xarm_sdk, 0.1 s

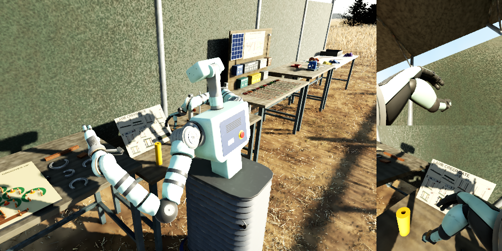R 474 -70 245, -3 46 -89, 100 0 -3, 62, tips 12 2 105, 20 77 106, 6 76 105. L 351 511 455, 89 -39 -22, -33 -24 -91, 33, tips 13 -17 104, 20 -62 105, 6 -62 105. Base. Camera -553 904 883, 61 -68 -41, -75 -66 -2
right.set_servo_cartesian([473.8, -70.5, 244.5, -178.0, -27.3, 88.9])
right.set_gripper_position(652)
right.move_thumb(12.4, 2.1, 104.9)
right.move_index(20.4, 76.9, 105.6)
right.move_middle(5.9, 76.1, 105.2)
left.set_servo_cartesian([351.4, 510.9, 454.7, -103.4, -20.3, -109.0])
left.set_gripper_position(344)
left.move_thumb(12.7, -16.8, 104.5)
left.move_index(20.3, -61.9, 105.3)
left.move_middle(5.8, -62.1, 105.3)
base.move(0.0, 0.0, 0.0)

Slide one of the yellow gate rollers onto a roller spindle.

right.set_servo_cartesian([480.0, -56.8, 223.3, -178.4, -36.4, 88.7])
right.set_gripper_position(653)
right.move_thumb(12.4, 1.3, 104.8)
right.move_index(20.4, 77.1, 105.6)
right.move_middle(5.8, 76.3, 105.2)
left.set_servo_cartesian([351.4, 511.1, 454.6, -103.4, -20.4, -109.0])
left.set_gripper_position(345)
left.move_thumb(12.7, -16.9, 104.5)
left.move_index(20.3, -61.2, 105.3)
base.move(0.0, -0.1, 0.0)
